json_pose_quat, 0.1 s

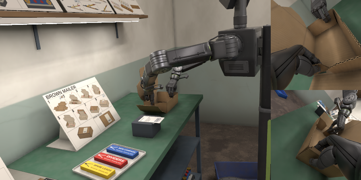R 504 -104 48, 3 8 -100, 1 100 8, 13, tips 13 26 104, 19 51 105, 5 52 104, -8 36 45, -19 36 42. L 546 114 51, 0 0 -100, -51 86 0, 0, tips 10 -33 104, 20 -41 105, 6 -44 105, -9 -36 47, -18 -35 43. Base. Camera -210 1387 517, 55 -80 -24, -83 -54 -9
{"right": {"position": [0.504, -0.104, 0.048], "rotation": [0.016, 0.008, 0.999, 0.041], "gripper": 0.013, "thumb": [0.013, 0.026, 0.104], "index": [0.019, 0.051, 0.105], "middle": [0.005, 0.052, 0.104], "ring": [-0.008, 0.036, 0.045], "little": [-0.019, 0.036, 0.042]}, "left": {"position": [0.546, 0.114, 0.051], "rotation": [0.001, 0.263, -0.965, 0.002], "gripper": 0.000, "thumb": [0.010, -0.033, 0.104], "index": [0.020, -0.041, 0.105], "middle": [0.006, -0.044, 0.105], "ring": [-0.009, -0.036, 0.047], "little": [-0.018, -0.035, 0.043]}, "base": [0.000, 0.000, 0.000]}

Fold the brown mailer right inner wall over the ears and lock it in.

{"right": {"position": [0.503, -0.108, 0.033], "rotation": [0.000, 0.012, 0.999, 0.044], "gripper": 0.000, "thumb": [0.014, 0.034, 0.102], "index": [0.020, 0.050, 0.104], "middle": [0.004, 0.052, 0.104], "ring": [-0.008, 0.036, 0.047], "little": [-0.019, 0.035, 0.043]}, "left": {"position": [0.548, 0.114, 0.050], "rotation": [0.003, 0.264, -0.964, 0.000], "thumb": [0.021, -0.067, 0.084], "index": [0.016, -0.028, 0.099], "middle": [0.003, -0.023, 0.090], "ring": [-0.009, -0.037, 0.047], "little": [-0.018, -0.034, 0.044]}}
